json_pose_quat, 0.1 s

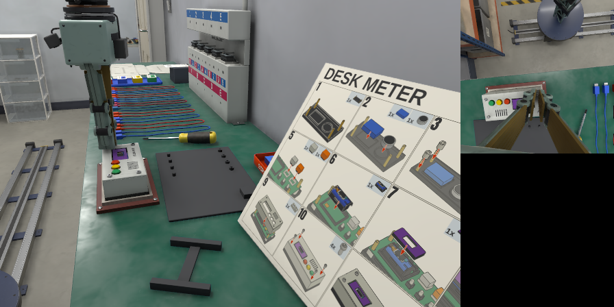R 625 277 79, 0 0 -100, -60 80 0, 8. Base. Camera 1214 -178 346, -48 79 -40, 85 52 1
{"arm": {"position": [0.625, 0.277, 0.079], "rotation": [0.001, -0.317, 0.949, 0.000], "gripper": 0.008}, "base": [0.000, 0.000, 0.000]}

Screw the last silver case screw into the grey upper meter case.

{"arm": {"rotation": [0.001, -0.319, 0.948, 0.000], "gripper": 0.015}}
